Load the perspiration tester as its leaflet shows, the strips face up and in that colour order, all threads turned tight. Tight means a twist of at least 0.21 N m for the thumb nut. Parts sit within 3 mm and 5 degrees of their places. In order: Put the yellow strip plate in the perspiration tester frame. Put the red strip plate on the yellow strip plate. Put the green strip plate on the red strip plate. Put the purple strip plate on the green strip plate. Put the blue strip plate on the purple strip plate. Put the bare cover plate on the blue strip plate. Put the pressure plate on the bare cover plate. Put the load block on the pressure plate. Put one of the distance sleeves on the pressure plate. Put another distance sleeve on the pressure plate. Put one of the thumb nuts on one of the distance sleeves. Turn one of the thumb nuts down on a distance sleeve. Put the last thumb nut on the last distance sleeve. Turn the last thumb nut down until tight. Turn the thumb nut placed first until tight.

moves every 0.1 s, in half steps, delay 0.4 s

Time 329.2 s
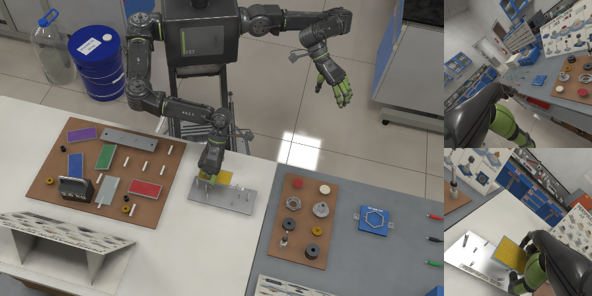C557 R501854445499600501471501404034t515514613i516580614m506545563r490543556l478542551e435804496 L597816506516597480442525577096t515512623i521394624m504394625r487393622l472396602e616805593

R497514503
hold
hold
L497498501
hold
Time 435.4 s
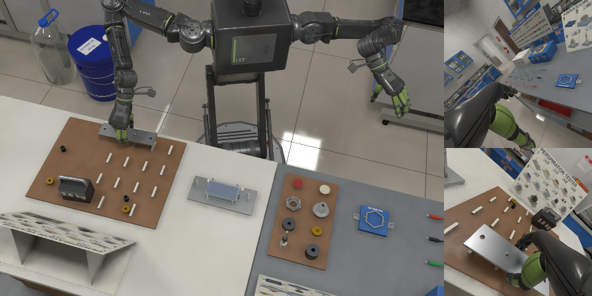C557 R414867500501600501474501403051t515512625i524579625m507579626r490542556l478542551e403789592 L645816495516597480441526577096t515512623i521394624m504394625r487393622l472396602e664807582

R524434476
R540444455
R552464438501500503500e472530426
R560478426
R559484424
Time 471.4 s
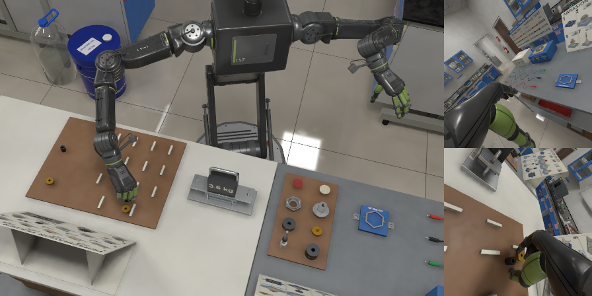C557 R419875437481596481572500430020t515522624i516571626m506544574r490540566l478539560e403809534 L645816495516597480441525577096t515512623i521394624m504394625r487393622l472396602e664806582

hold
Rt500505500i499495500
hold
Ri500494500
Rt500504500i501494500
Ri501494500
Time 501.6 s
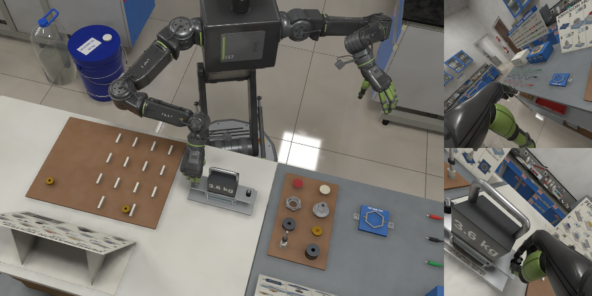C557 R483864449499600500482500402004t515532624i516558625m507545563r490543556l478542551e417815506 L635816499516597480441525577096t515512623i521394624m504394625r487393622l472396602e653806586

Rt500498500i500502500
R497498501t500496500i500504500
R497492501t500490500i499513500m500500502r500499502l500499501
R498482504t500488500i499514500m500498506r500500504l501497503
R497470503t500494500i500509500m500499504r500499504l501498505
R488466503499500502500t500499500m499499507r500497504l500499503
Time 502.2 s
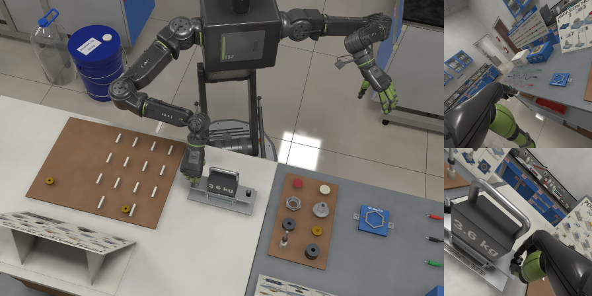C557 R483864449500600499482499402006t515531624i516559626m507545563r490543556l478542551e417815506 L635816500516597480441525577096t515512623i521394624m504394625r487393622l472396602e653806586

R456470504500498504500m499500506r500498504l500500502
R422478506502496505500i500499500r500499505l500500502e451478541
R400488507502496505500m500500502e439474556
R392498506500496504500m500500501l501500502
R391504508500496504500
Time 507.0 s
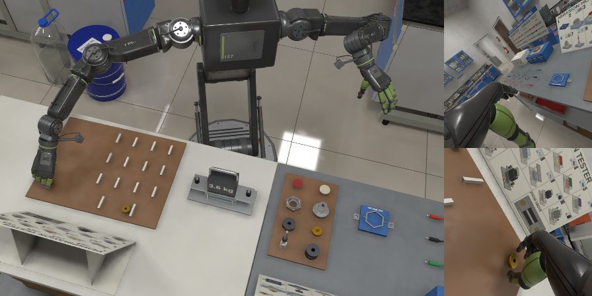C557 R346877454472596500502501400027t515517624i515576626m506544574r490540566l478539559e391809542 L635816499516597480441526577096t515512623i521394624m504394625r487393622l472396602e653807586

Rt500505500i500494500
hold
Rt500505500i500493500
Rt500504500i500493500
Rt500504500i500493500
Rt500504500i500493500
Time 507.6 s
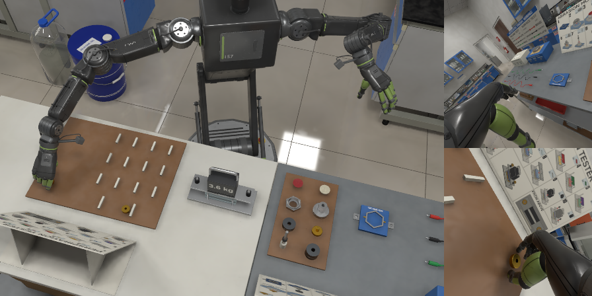C557 R347878454472596500502501400024t515519624i515573626m506543574r490540566l478539559e391809541 L635816500516597480441526577096t515512623i521394624m504394625r487393622l472396602e653807586

Rt500504500i500497499
Rt501514497i502484495m500500499r500500499l501500499
Rt503529490i506470487m500500497r500500497l501500497
Rt505540482i508460479
Rm500500497r500500497l501500497
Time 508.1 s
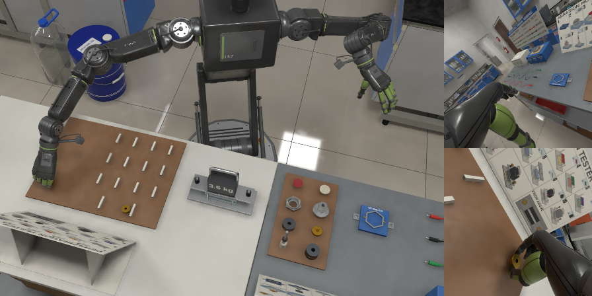C557 R347878454472596500502501400015t515524625i515565626m506543574r490540566l478539559e391809541 L635816500516597480441526577096t515512623i521394624m504394625r487393622l472396602e653807586

Rt504540482i508460478m500500497r500500497l501501498
R502494501m500500497l501501498
R502492501i508459478m500500497r500500497l500500498
R502484501
R502476501t505539482m500500497r500501497l500500498
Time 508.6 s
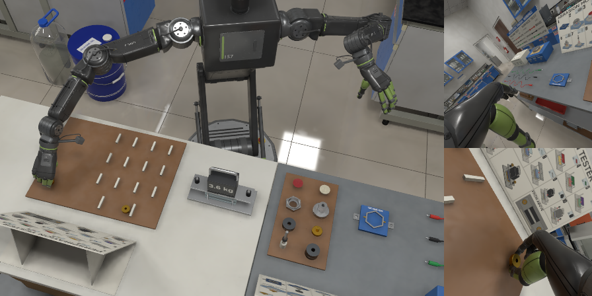C557 R346878454472596500502501400012t515527624i515564626m506544571r490540562l479539556e391809541 L635816500516597480441526577096t515512623i521394624m504394625r487393622l472396602e653807586

R501472503
R501470503m500500497l500501498
R502472501m500500497r499501498
R502478501
R502486501
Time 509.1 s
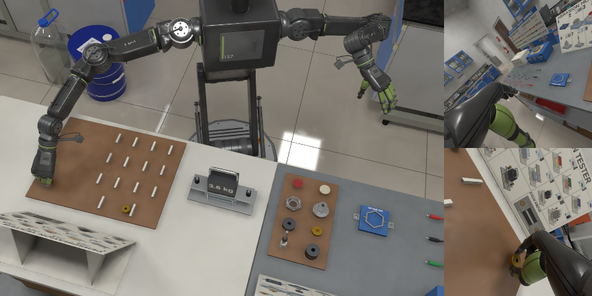C557 R346875453472596500502501400011t515527624i515564626m506544566r490541558l479540553e390808542 L635816499516597480441526577096t515512623i521394624m504394625r487393622l472396602e653807586

Rm500501499r500502499l500501500
hold
hold
hold
hold
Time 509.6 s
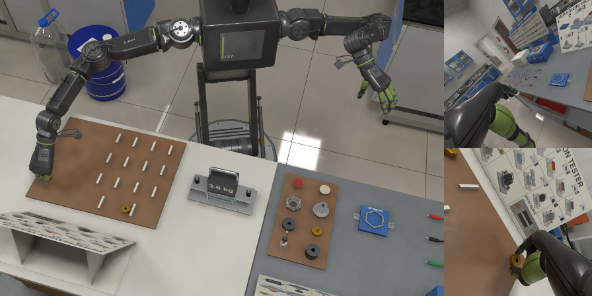C557 R346870453472596500502501400011t515527624i515564626m506544563r490542556l478541551e390807543 L635816500516597480441526577096t515512623i521394624m504394625r487393622l472396602e653807586

R504480500
R514464498500498500500
R544454489500496500500
R577456480500494500500
R598462472500494500500
R608470470500494500500
R611472469500492500500
R609472468500492500500
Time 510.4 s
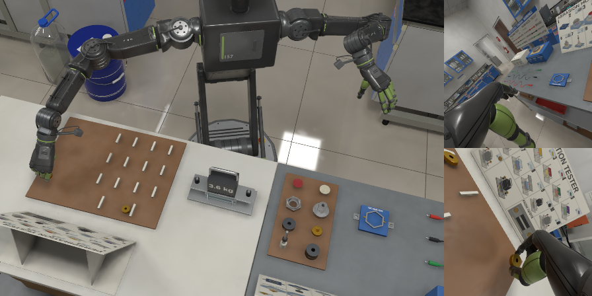C557 R350865452472596500503501400012t515527624i515564626m506545562r490543556l478542551e389805545 L634816499516597480441526577096t515512623i521394624m504394625r487393622l472396602e653807586

R608474470500494500500
R608474470500494500500
R609472468501492498500e513502462
R608474470501492498500
R607472472500494500500
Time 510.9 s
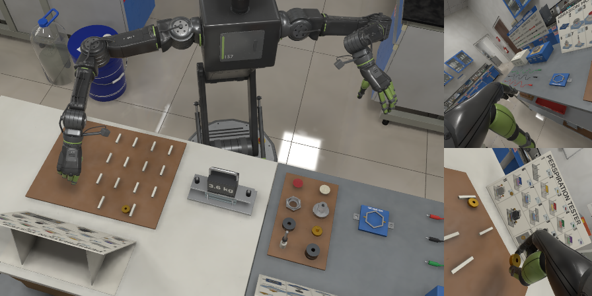C557 R378857444472596498509501400012t515527624i515564626m506545562r490543556l478542551e389804545 L635816500516597480441526577096t515512623i521394624m504394625r487393622l472396602e653806586

R608474474500494500500
R609474477500494500500
R610474480500492500500
R610472484500492500500e534500445
R611472489500494500500e535494448
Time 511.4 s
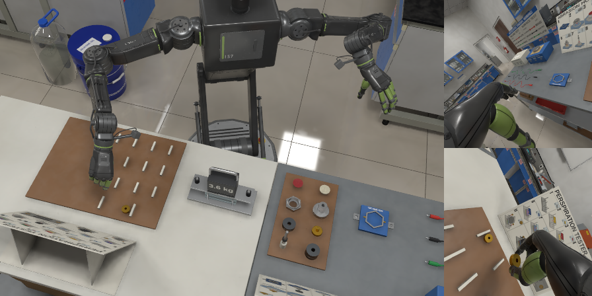C557 R407851436473596497516501401012t515527624i515564626m506545562r490543556l478542551e393805534 L635816499516597480441526577096t515512623i521394624m504394625r487393622l472396602e653807586

R612472491500494500500t506539482
R613472494500492500500
R610474499498492499500
R610474504498494499500
R611474507500494500500
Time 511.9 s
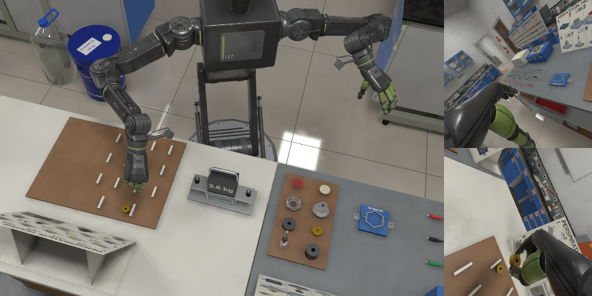C557 R437844431473596495522501402012t515527624i515564626m506545562r490543556l478542551e402806520 L635816499516597480441525577096t515512623i521394624m504394625r487393622l472396602e653807586

R610472508500492500500e560488450
R611474511501492498500e560482455
R609474512500494500500
R609476512500494500500
R609472512500492500500
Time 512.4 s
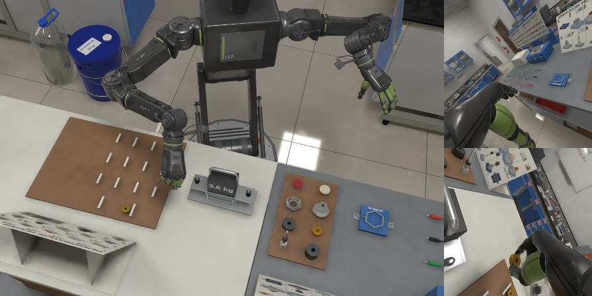C557 R467837431473596493528500404012t516527624i515564626m506545562r490543556l478542551e415806506 L635816499516597480441525577096t515512623i521394624m504394625r487393622l472396602e653807586

R609472512500492500500
R609474512500494500500
R605484510498494499500e586482475
R601498511498492499500e578488483
R581524510501492498500
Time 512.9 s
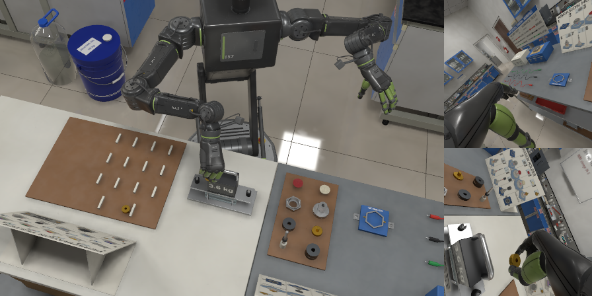C557 R497831434474596491534501406012t516527624i515564626m506545562r490543556l478542551e434802495 L635816499516597480441525577096t515512623i521394624m504394625r487393622l472396602e653807586

R558552509501494498500
R531568505498496499500
R512572503498496499500
R501572503
R499568502500498500500
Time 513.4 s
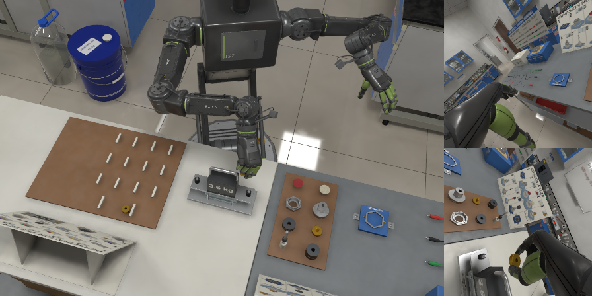C557 R525830436474596490540501408012t516527624i515564626m506545562r490543556l478542551e455799489 L635816499516597480441525577096t515512623i521394624m504394625r487393622l472396602e653807586

R499552502
R499532502e499514502
R497514503e496500500
R497502503t503539482e498496499
hold
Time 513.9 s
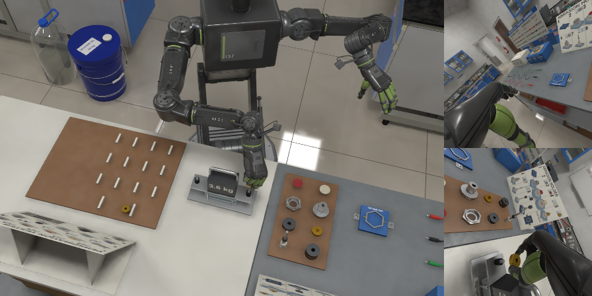C557 R529849437475596489543501410012t516527624i515564626m506545562r490543556l478542551e458810489 L635816499516597480441525577096t515512623i521394624m504394625r487393622l472396602e653807586

hold
hold
hold
hold
hold
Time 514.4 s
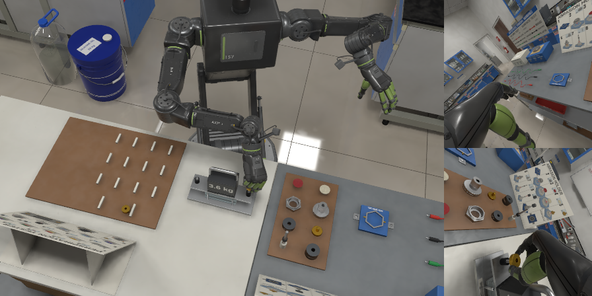C557 R529854437475596489543501410012t515527624i515564626m506545562r490543556l478542551e457811489 L635816500516597480441525577096t515512623i521394624m504394625r487393622l472396602e653806586

hold
R495498502
hold
R495498502
R497498503
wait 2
R496500498500498500500
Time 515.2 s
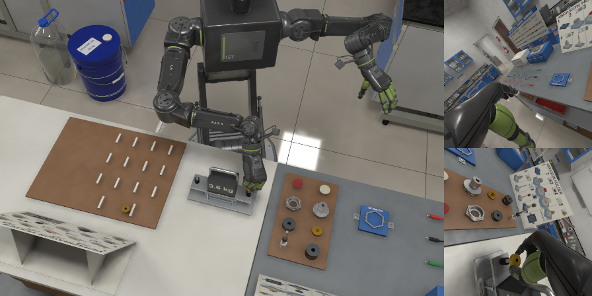C557 R529854437475596489543501410012t515527624i515564626m506545562r490543556l478542551e457811489 L635816499516597480441525577096t515512623i521394624m504394625r487393622l472396602e653806586

hold
R496502498
hold
R497504501
R499506502
R497510503
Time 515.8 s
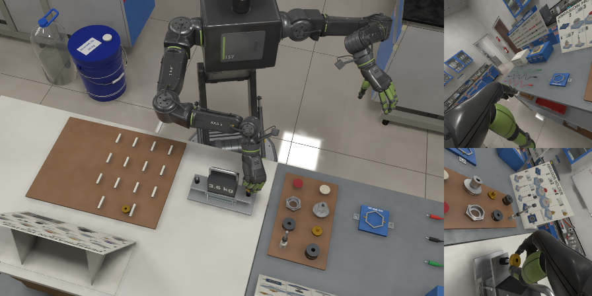C557 R529854437475596488544501410012t515527624i515564626m506545562r490543556l478542551e457811489 L635816499516597480441525577096t515512623i521394624m504394625r487393622l472396602e653806586

R497508503
R497506501
R499502502
hold
hold
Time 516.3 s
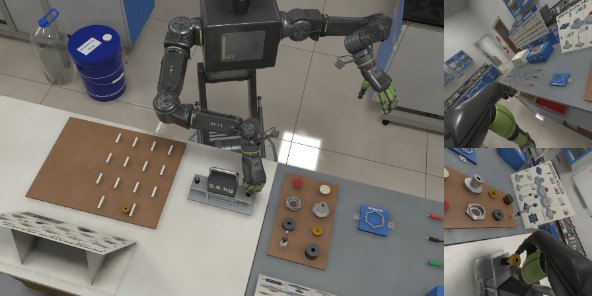C557 R529856437475596488544501410012t515527624i515564626m506545562r490543556l478542551e457812490 L635816499516597480441525577096t515512623i521394624m504394625r487393622l472396602e653806586

hold
hold
hold
R497502503
R497506503
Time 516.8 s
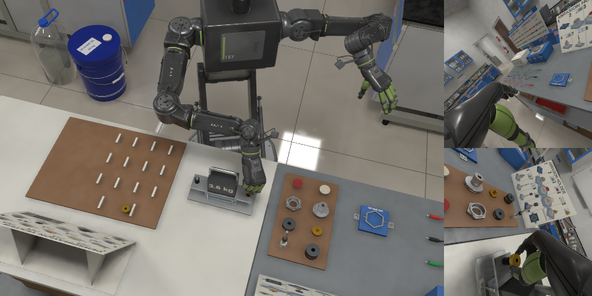C557 R529858437475596488544501410012t515527624i515564626m506545562r490543556l478542551e457813490 L635816499516597480441525577096t515512623i521394624m504394625r487393622l472396602e653806586

R497506501500510500500
R497504501500520500500
R497504501500530500500
R497504501500536500500
R497504501502538501500
R497504501502538501500
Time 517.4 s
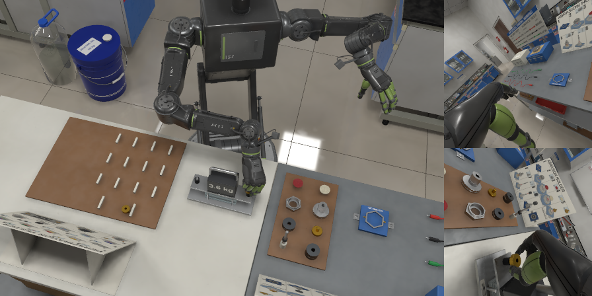C557 R529858436474596489540500408012t514527624i515564626m506545562r490543556l478542551e457813490 L635816500516597480441525577096t515512623i521394624m504394625r487393622l472396602e653806586

R497504501502536501500
R497504501500534500500
R497504501500530500500
R497504501502524501500
R497504501502514501500
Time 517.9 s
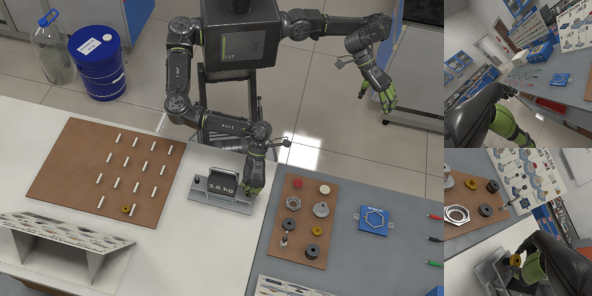C557 R529858436472596498508500400012t514527624i515564626m506545562r490543556l478542551e466814489 L635816500516597480441525577096t515512623i521394624m504394625r487393622l472396602e653806586

hold
R497504503
hold
Rt505530489i506467486
Rt502511498i502488497
